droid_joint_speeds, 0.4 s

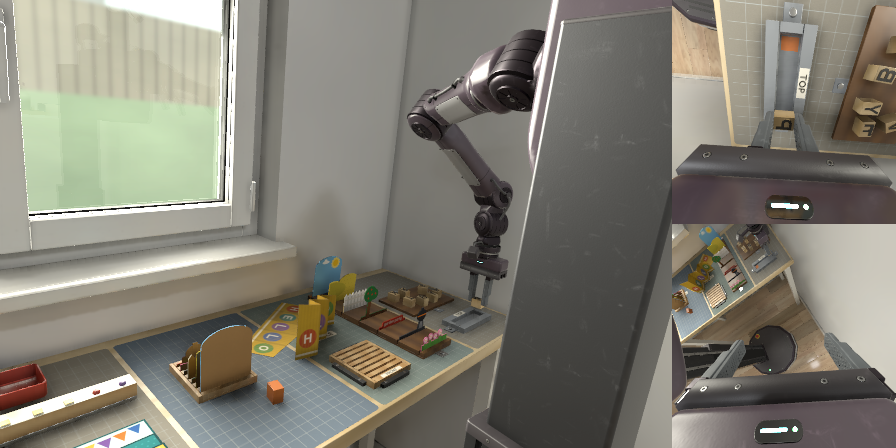R joints -12 129 26 133 -28 41 -72, 374 -114 470, 0 54 -84, 93 -31 -19, 110. L joints 57 69 -95 82 -52 -6 109, 395 447 56, 0 0 -100, -13 99 0, 27. Torso joints 868. Base. Camera -612 -185 486, 60 76 -23, 79 -60 9

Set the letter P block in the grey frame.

[-0.01, 0.00, 0.00, -0.01, 0.00, 0.00, 0.00, 0.00, -0.01, -0.03, 0.00, -0.05, 0.02, 0.01, -0.01, 0.85, 0.000, 0.000, 0.000, 0.000]
